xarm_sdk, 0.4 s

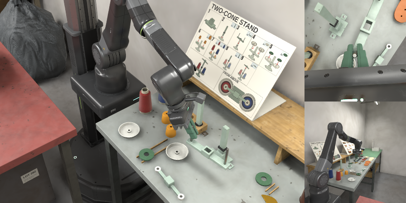R 674 -59 980, 36 26 -89, 58 -81 0, 7. Base. Camera 1271 -694 1888, -59 46 -66, 61 79 -1
arm.set_servo_cartesian([673.7, -59.3, 980.5, -179.7, -26.7, 35.3])
arm.set_gripper_position(58)
base.move(0.0, 0.0, 0.0)

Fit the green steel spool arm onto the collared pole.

arm.set_servo_cartesian([656.6, 15.2, 1032.6, -179.9, -27.2, 30.0])
arm.set_gripper_position(0)
base.move(0.0, 0.1, 0.0)
